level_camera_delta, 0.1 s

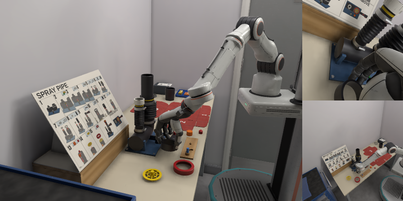R 85 524 958, 1 100 0, -73 1 69, 64, tips 22 26 176, 31 110 178, 6 112 179, -17 101 172, -39 107 156. Base. Camera 586, 0 32 95, 100 -1 0

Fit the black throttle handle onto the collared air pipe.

R500500500500500500485t502541489i498475495m501484496r500500501l500500500 B500500500
